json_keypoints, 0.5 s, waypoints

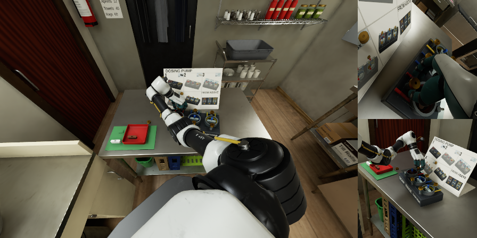R 497 -429 105, 0 0 -100, -64 -76 0, 32, tips 15 23 124, 24 70 125, 6 70 125, -10 41 66, -22 39 59. Base. Head -40 50. Camera 52 -54 682, 49 -41 -77, -64 -77 0
{"arm": {"points": [497.3, -429.3, 225.0, 513.7, -409.4, 105.0, 480.1, -449.2, 105.1], "thumb": [14.7, 23.2, 124.3], "index": [24.3, 70.4, 125.1], "middle": [6.2, 70.3, 124.9], "ring": [-9.7, 40.7, 65.6], "little": [-21.7, 39.0, 59.2]}, "base": [0.0, 0.0, 0.000], "head": [-0.698, 0.872]}

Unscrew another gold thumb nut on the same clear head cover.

{"arm": {"points": [497.3, -429.3, 225.1, 506.8, -417.6, 105.1, 487.2, -441.0, 105.2], "thumb": [15.9, 40.7, 121.3], "index": [22.5, 59.3, 124.2], "middle": [6.2, 59.2, 123.0], "ring": [-9.7, 40.7, 64.6], "little": [-21.2, 39.1, 58.3]}}
